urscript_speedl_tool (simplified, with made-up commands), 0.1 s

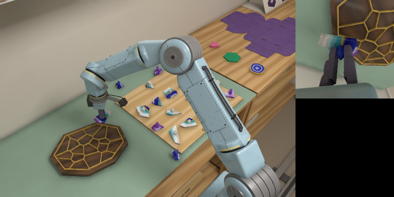R -181 778 743, 0 100 0, 1 0 -100, 12. Base. Camera 884, 0 68 73, 100 0 0

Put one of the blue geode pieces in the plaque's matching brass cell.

speedl(in_tool([-0.037, 0.056, 0.034, 0.01, 0.00, -0.91]), a=5)
rq_move(230)
set_base([0.000, 0.000, 0.00])
